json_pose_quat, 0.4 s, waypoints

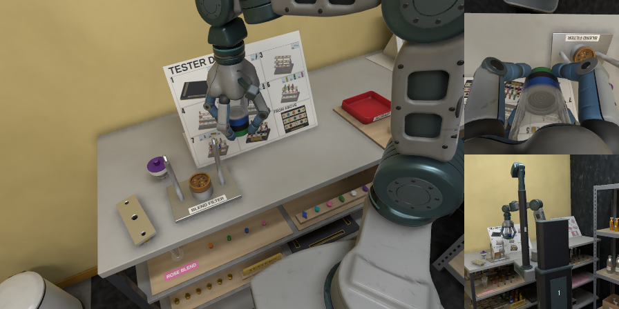R 440 138 187, 0 1 -100, 56 83 0, 51, tips 0 -35 157, 35 0 157, 0 34 157, -35 0 156. Base. Camera -35 208 553, 72 -7 -69, -20 -97 -11
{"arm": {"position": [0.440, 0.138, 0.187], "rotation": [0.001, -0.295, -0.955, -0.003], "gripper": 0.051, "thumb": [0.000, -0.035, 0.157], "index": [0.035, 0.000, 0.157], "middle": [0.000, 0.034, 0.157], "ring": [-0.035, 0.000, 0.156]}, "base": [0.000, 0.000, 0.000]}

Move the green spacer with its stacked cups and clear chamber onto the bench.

{"arm": {"position": [0.448, 0.103, 0.070], "rotation": [0.000, -0.295, -0.955, -0.001], "gripper": 0.036, "thumb": [0.000, -0.026, 0.153], "index": [0.019, 0.000, 0.151], "middle": [0.000, 0.018, 0.151], "ring": [-0.019, 0.000, 0.151]}}
